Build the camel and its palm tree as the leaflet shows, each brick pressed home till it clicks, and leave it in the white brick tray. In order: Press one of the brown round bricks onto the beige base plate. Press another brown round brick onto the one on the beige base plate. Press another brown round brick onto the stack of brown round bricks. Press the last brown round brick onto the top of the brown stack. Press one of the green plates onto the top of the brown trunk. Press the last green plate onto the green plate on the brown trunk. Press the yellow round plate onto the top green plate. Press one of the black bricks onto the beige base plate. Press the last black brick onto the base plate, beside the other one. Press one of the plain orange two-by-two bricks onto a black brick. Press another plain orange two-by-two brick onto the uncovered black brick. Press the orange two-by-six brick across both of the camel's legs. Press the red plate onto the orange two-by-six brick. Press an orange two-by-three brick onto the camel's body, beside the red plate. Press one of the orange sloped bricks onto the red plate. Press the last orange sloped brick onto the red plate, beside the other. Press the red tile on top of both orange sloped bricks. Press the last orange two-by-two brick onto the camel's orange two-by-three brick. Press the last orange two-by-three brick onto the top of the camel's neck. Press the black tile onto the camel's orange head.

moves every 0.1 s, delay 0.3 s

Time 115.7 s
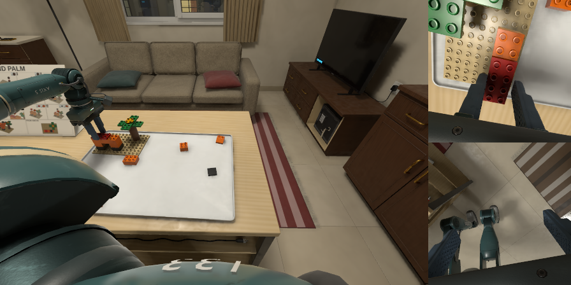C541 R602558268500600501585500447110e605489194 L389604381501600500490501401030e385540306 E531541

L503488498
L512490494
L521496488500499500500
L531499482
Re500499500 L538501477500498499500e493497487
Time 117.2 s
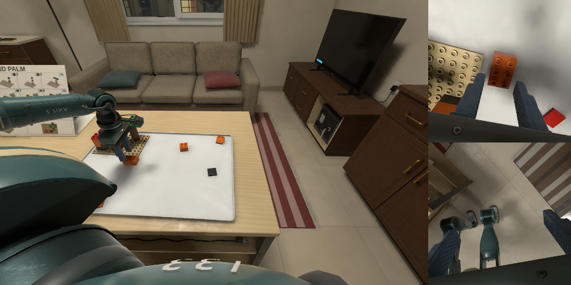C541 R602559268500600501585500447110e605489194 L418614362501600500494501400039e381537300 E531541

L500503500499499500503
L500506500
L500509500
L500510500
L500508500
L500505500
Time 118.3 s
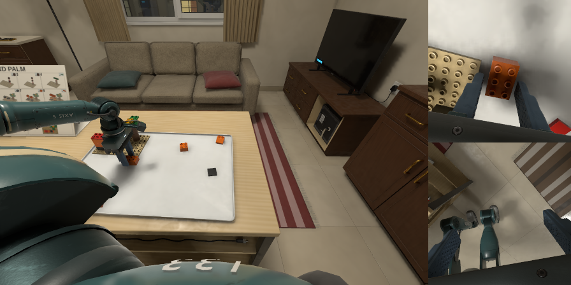C541 R602559268500600501585500447110e605489194 L419619362501600499495500400042e382538302 E531541

L500498500
L499492501
L498482503
L492468508
L485456515500501500500
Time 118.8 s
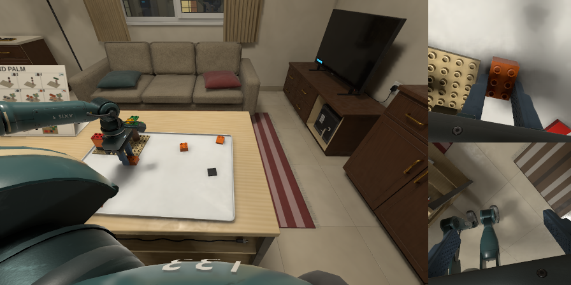C541 R602559268500600501585500447110e605489194 L419619362501600500495500400030e382538301 E531541

L476454524500502500500
L471459529499503500500
L472474529499503500500
L476489524
L484499515501501501500
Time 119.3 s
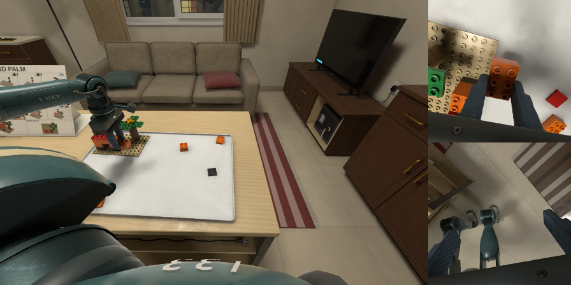C541 R602559268500600501585500447110e605489194 L412601369502600500493501400030e381537300 E531541

L492502508
hold
hold
hold
L500508498
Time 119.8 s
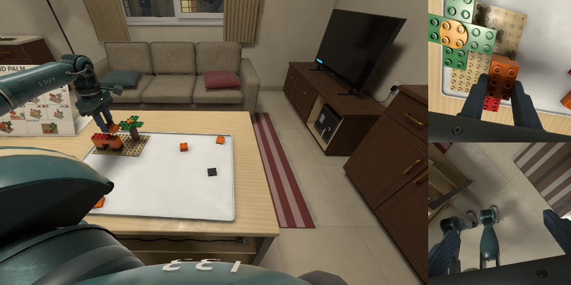C541 R602559268500600501585500447110e605489194 L402594380502600500490500401030e385539306 E531541

L500516497500501500500
L500517498
L500513500
L499510501
L498508502
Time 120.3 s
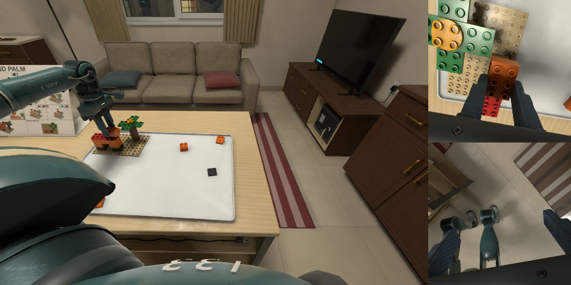C541 R602559268500600501585500447110e605489194 L402600379501600500489500401030e385539306 E531541

L499508502
L499511501
L499514500
L499517500
L499518500
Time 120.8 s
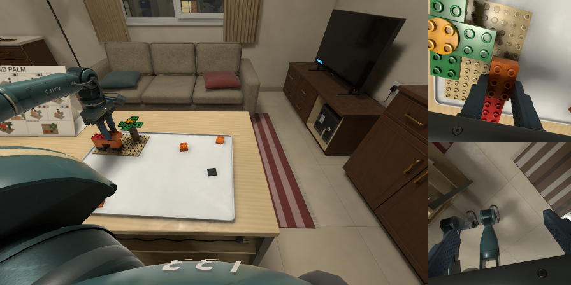C541 R602559268500600501585500447110e605489195 L401603380502600501489501401030e385540307 E531541

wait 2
L499510501
L499503501
L499502501
L499502502
hold
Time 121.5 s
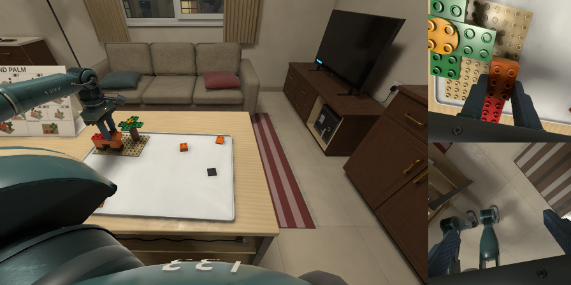C541 R602559268500600501585500447110e605489195 L401602380502600501489501401030e385540307 E531541

L499502501
L499505500
L499509500
L499513500
L499514500
hold
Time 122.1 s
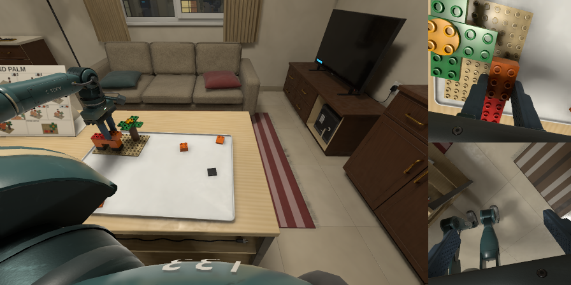C541 R602558268500600501585500447110e605489194 L401603380502600500489500401030e385540307 E531541

hold
L499508500
L499503500499500500510
L499502500
hold
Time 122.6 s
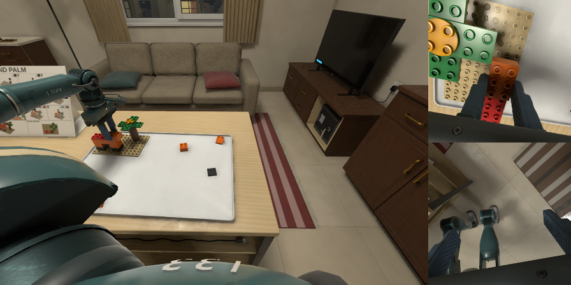C541 R602559268500600501585501447110e604489195 L401604381502600501489501401030e385540307 E531541

hold
L501498500
L500491500
L500484499500501500500
L501482493500504500500
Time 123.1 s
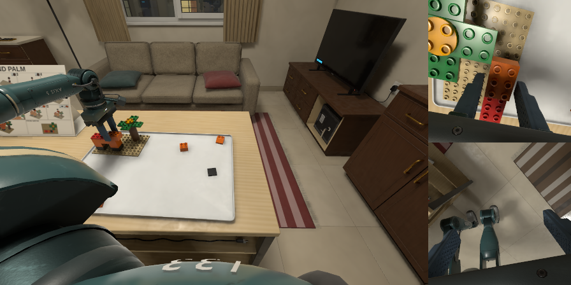C541 R602558268500600501585500447110e605489194 L401604380502600500489500401040e386540307 E531541

L503486484500510500500
L505492470500519500500e484492474
L506498458500527500500
L507504450500531499500
L507510448500533500500
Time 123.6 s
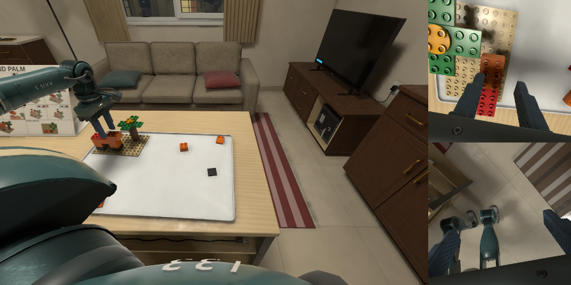C541 R602558268500600501585500447110e605489194 L402597375501600500478500402040e383538303 E531541

L508516447500534500500
L508521447499534499500e492489462
L507524446499533499500e494491462
L507525447500533500500
L507522452500530500500
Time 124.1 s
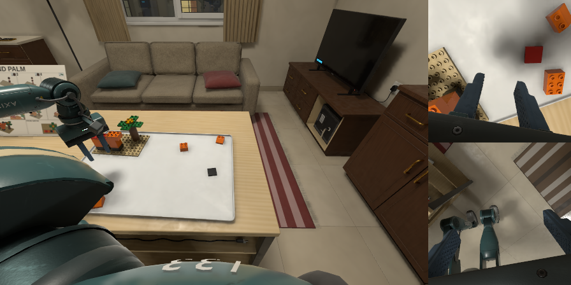C541 R602558268500600501585500447110e605489194 L405602348501600500427501431040e375531283 E531541

L506518459499526500500
L504511472499518499500
L502505485500509499500
L500502494500503500500
L500501499
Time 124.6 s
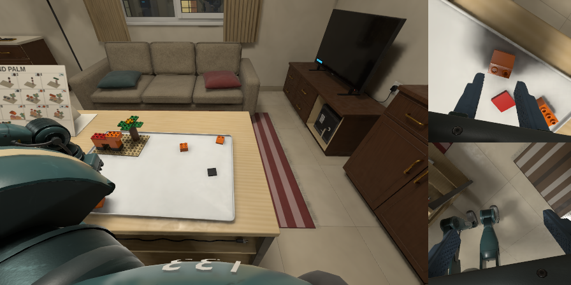C541 R602559268500600501585500447110e605489194 L408613322501600500402501480040e373525265 E531541

hold
hold
L501505500
L502510500
L501513500e499506506
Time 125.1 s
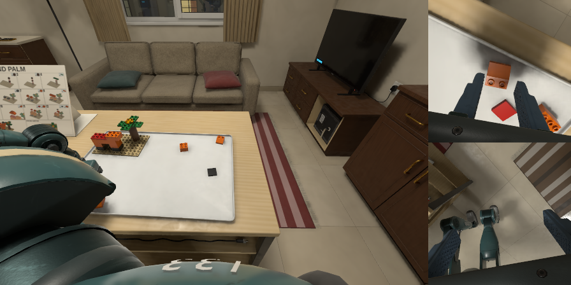C541 R602559268500600501585500447110e605489194 L409614320502600500401502484040e373524263 E531541

L500512500
L500509500
L500506500
L501504500
L500502500500500500460
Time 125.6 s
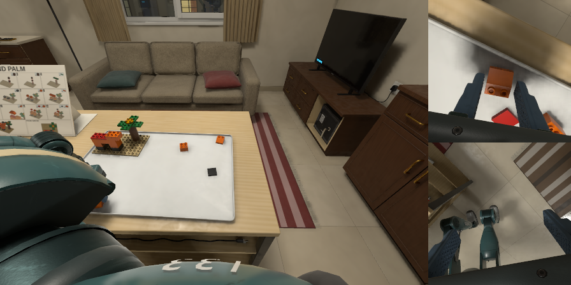C541 R602558268500600501585500447110e605489194 L409619320502600500401502484040e373525265 E531541

hold
L500500500
hold
L500499501
L499497504500498500500
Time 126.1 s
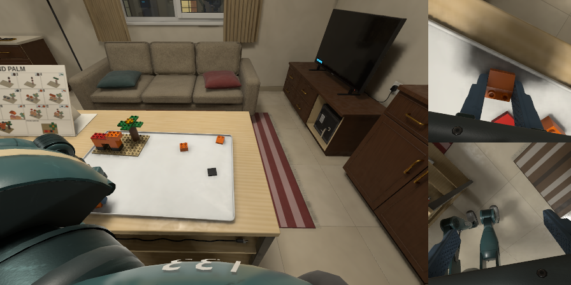C541 R602558268500600501585500447110e605489194 L409621320502600500401502484031e373526267 E531541

L497494510500493500500
L493486524500485500500
L489478539500476500500
L486473550500469500500
L485470555500466500500e502513529
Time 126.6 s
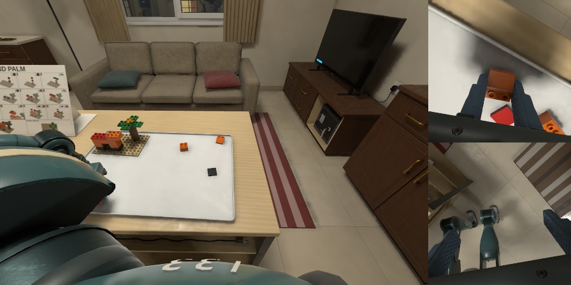C541 R602558268500600501585500447110e605489194 L408619323502600500403502477031e373526267 E531541

L484469557500465501500e504514533
L484469557500465501500e507513537
L484474556500465500500
L483479556500465500500
L484490552500468501500
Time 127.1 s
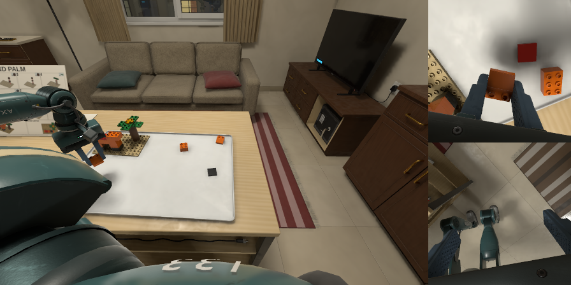C541 R602559268500600501585500447110e605489194 L401603351502600500432501426031e374531280 E531541

L487500544500473502500
L491507529500481502500
L494510515501490501500
L496508506
hold
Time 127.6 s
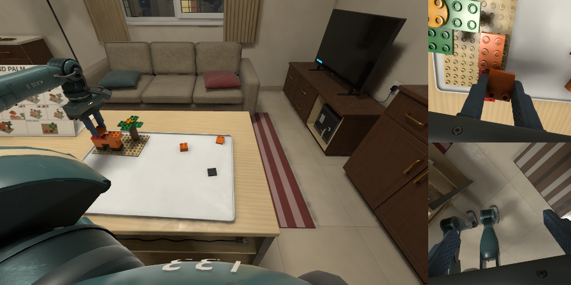C541 R602559268500600501585500447110e605489194 L394596378502600499484500401031e383538302 E531541

hold
hold
L499501500
L498503500
L498506500
L499508500
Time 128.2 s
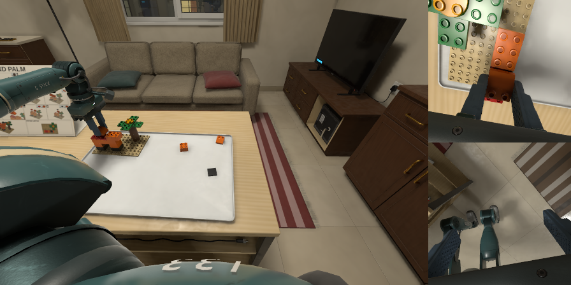C541 R602559268500600501585500447110e605489194 L393599381502600500489500401031e385540306 E531541

L501508500
L502507500
L502508500
L501512500
L501515500
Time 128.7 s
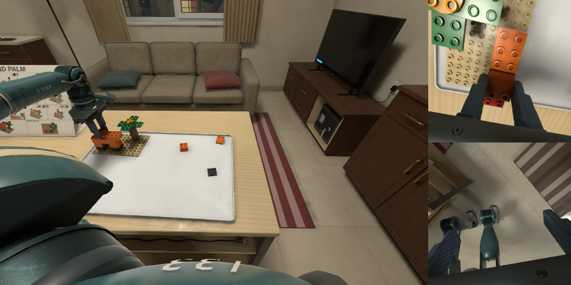C541 R602559268500600501585500447110e605489194 L393602381502600500489500401031e385540306 E531541

L501518500
L501519500
hold
hold
L501511500
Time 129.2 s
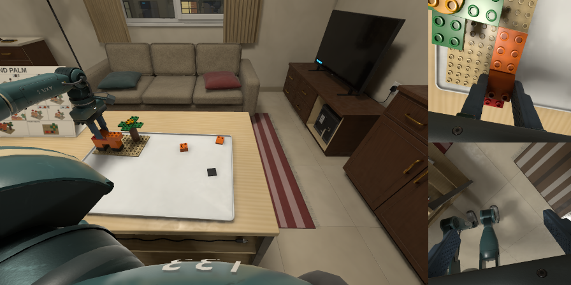C540 R602559268500600501585501447110e604489195 L392602382502600501489502401031e385540307 E531541

L502504501
L503503501
hold
L502503501
L502503501
L501506501
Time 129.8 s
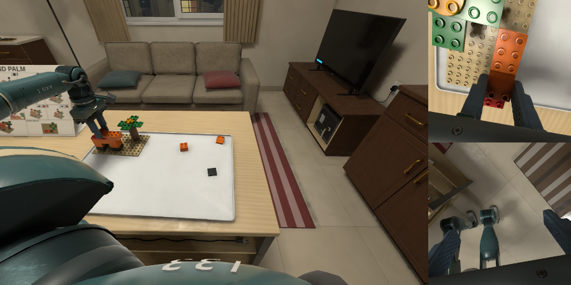C541 R602559268500600501585500447110e605489194 L393602381502600500489500401031e385540306 E531541

L501510500
L500513500
L500514500
hold
hold
hold
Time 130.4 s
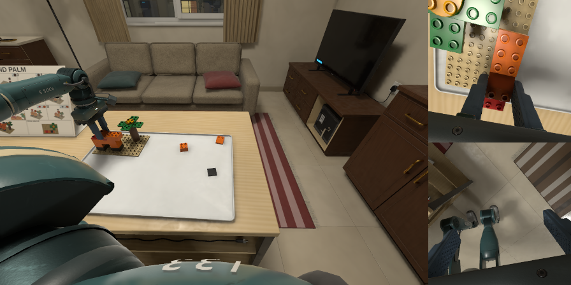C541 R602559268500600501585500447110e605489195 L393603381501600501489501401031e385540307 E531541

L500508501
L500503501499500500510
L501502500499500500509
hold
L500499500
L500498500
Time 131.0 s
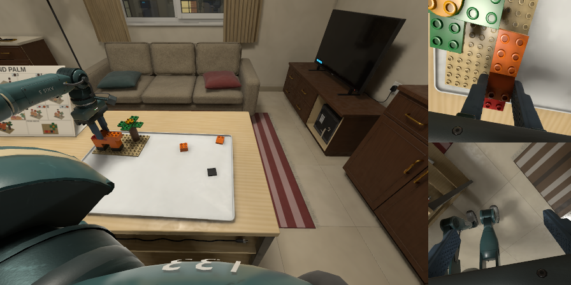C541 R602559268500600501585500447110e605489194 L393603381501600500489501401033e385540307 E531541

L500492500
L502483501500502500500
L512474502500506500503
L525471503500511500500
L540481505500518500500
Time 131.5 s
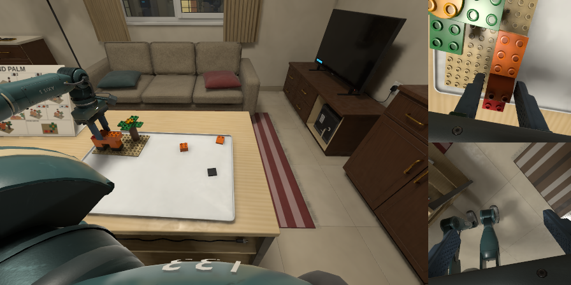C541 R602558268500600501585500447110e605489194 L393601381502600500489500401040e385540306 E531541

L553493506500524499500
L560500507500527500500
L562501507500528500500
L562501507500528500500
L563501507500528499500e525504526
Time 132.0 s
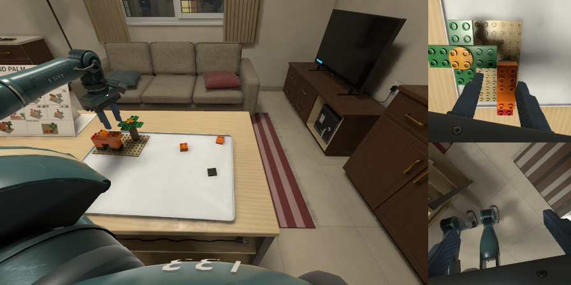C541 R602559268500600501585500447110e605489194 L410592382502600500463501407043e388541310 E531541

L562503507500528499500
L562506506500528500500
L562514506500528500500
L562520507500529500500
L561524507500528499500
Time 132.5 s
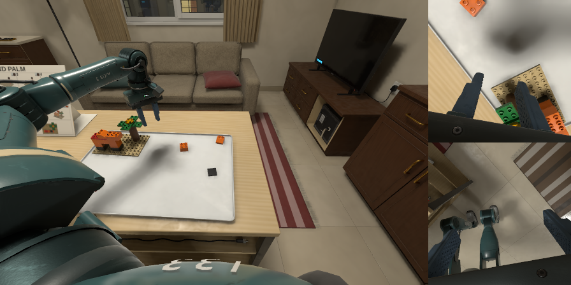C541 R602559268500600501585500447110e605489194 L443592385502600500421501438043e401544323 E531541

L562526506501528499500
L561526506501528500500
L560525506501528500500
L555522506501525500500
L548518505501522500500
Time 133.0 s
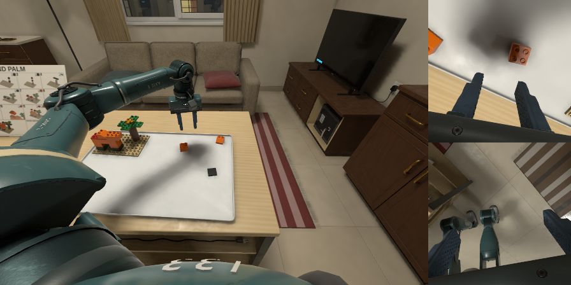C541 R602558268500600501585500447110e605489194 L477602388502600499401501487043e423550335 E531541

L532511504500515499500
L517506502500508499500
L506502501
L501500500501501500500
L500500500
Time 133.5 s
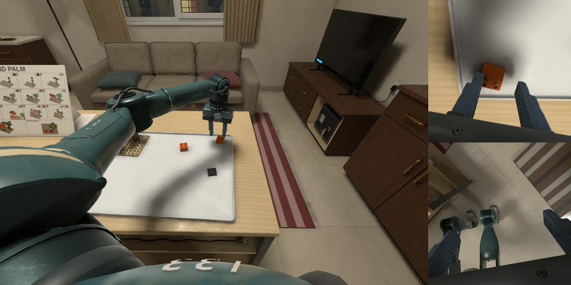C541 R602559268500600501585500447110e605489194 L504613390501600499405501530043e449554339 E531541

hold
hold
L500504501
L501508501
L501511500
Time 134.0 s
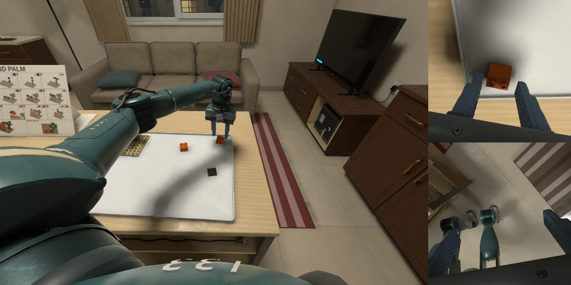C541 R602559268500600501585500447110e605489194 L506613390502600500405501533043e450554339 E531541

L500513500500499500500
L500511500
L500507500
hold
L500501500500500500460
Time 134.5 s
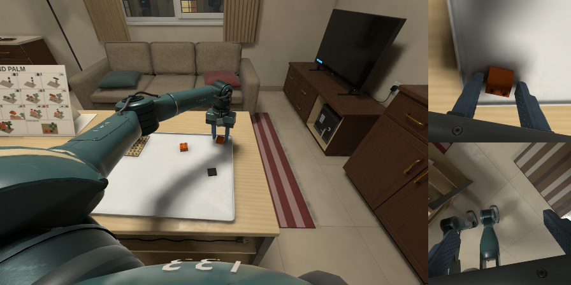C541 R602559268500600501585500447110e605489194 L506619391502600500405501532043e451556338 E531541

L500500500500500500460
L500500500500500500461
hold
hold
L496498500500501500500
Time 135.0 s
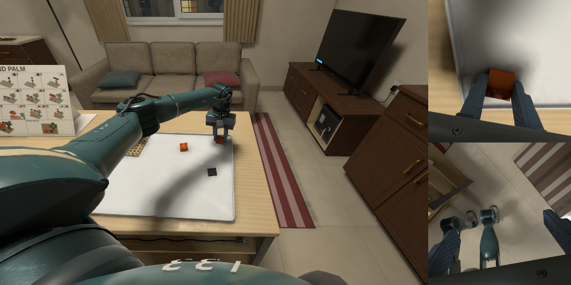C541 R602559268500600501585500447110e605489194 L506620391502600500405501532031e452557338 E531541

L490494499500504500500
L476485498500508500500
L462477497499512500500
L452472496499515500500
L447470495499517500500
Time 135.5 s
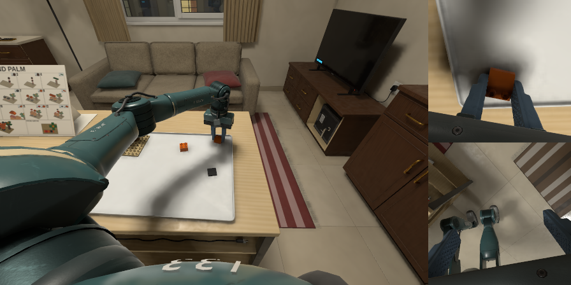C541 R602559268500600501585500447110e605489194 L503618390501600500407501536030e449557338 E531541

L444468495500518500500
L444468494500518500500
L444470494499518500500
L445474495499518500500
L444481495500518500500
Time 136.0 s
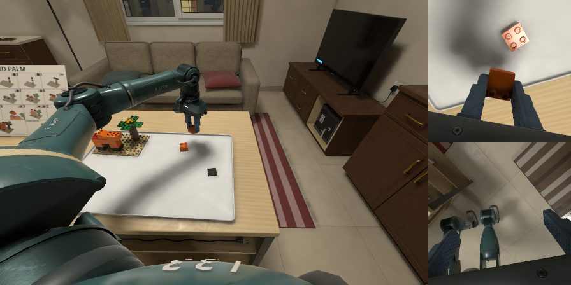C541 R602559268500600501585500447110e605489194 L475602389502600500422501562030e424550335 E531541

L445488494500518500500
L444495494499518500500
L444499495500518501500
L444500495500519500500
L444500495500519500500
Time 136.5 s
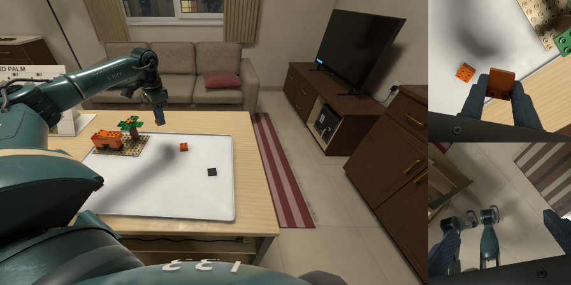C541 R602559268500600501585500447110e605489194 L445591386502600500447501585030e404544325 E531541

L443500495500518500500
L445500494500518501500
L445500494500518501500
L445501494500518500500
L449505495500517500500
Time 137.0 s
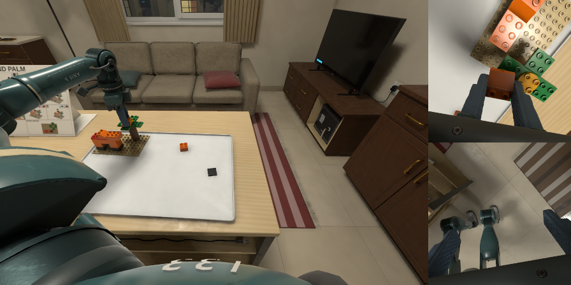C541 R602559268500600501585500447110e605489194 L415592384502600500478501598030e391541314 E531541

L457509495500515500500
L471512497500510501500
L485512499500505501500
L494508499
L498503500
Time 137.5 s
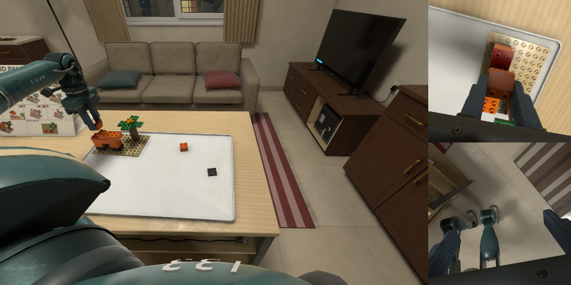C541 R602559268500600501585500447110e605489194 L388594382502600500508500600030e386540307 E531541

hold
hold
L500507500
L500514500500501500500
L501513500
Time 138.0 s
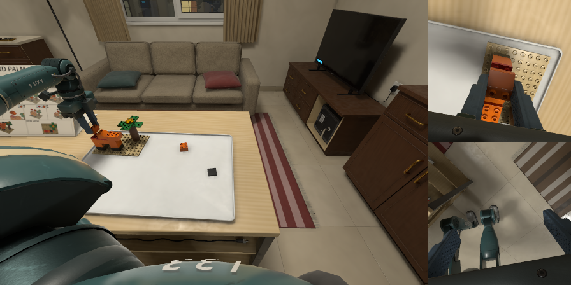C541 R602559268500600501585500447110e605489194 L386597382501600500511500599030e386540307 E531541

L502509500
L501508500
L500510500
L500513500
L500514500
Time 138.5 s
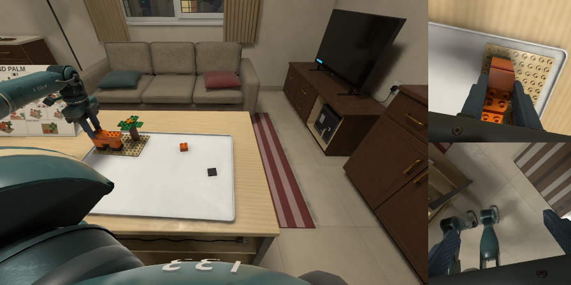C541 R602559268500600501585500447110e605489194 L386602382501600500511500599030e386540307 E531541

hold
hold
hold
L500508500499500500500
L500503500499500500510
L500502500
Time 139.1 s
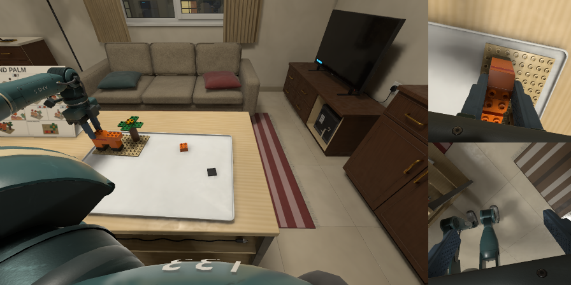C541 R602559268500600501585501447110e604489195 L386603382502600501511499599030e385540308 E531541

hold
hold
L501498500
L501491500
L501484500
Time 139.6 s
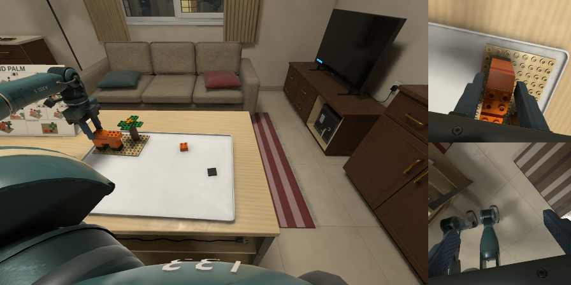C541 R602558268500600501585500447110e605489194 L386603382501600500511500599040e386540307 E531541

L501481495500501500500
L503483489500503500500
L508489475500506500500e484493475
L513496460500510500500e480492462
L516501449500512499500
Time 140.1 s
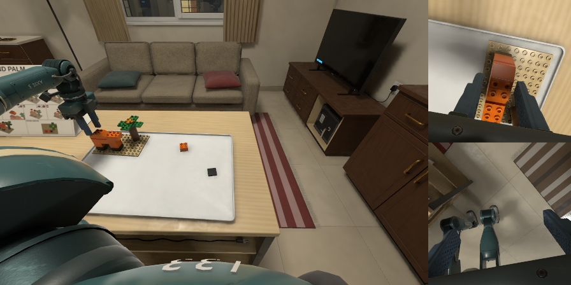C541 R602558268500600501585500447110e605489194 L386597380501600500512500599040e385539306 E531541

L519506443500514499500
L520518440500514500500
L519529443499514500500
L516536451499512499500e495495467
L512537462499510499500
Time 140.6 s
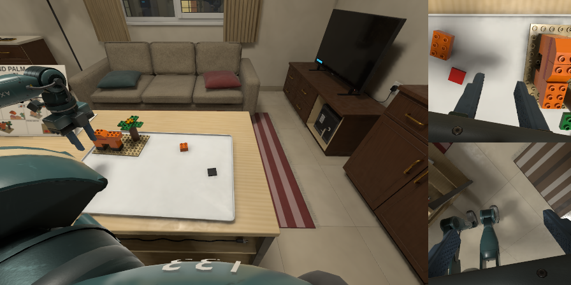C541 R602558268500600501585500447110e605489194 L394597356501600501533499595040e375534286 E531541

L507528477500506499500
L503517490
L501508497
hold
hold
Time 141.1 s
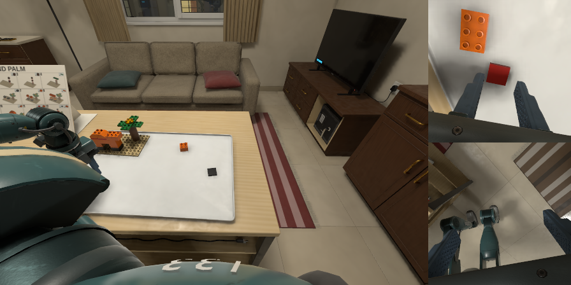C541 R602558268500600501585500447110e605489194 L400613335502600500548499588040e373531271 E531541

hold
L500504501
L500509501500500501500
L499513500
L500514500
L500511500
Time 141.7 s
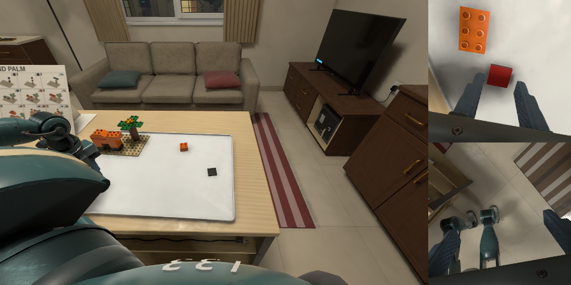C541 R602558268500600501585500447110e605489194 L400616335502600500548499588040e373531271 E531541

L500508500
hold
L500502500500500500460
hold
L500500500
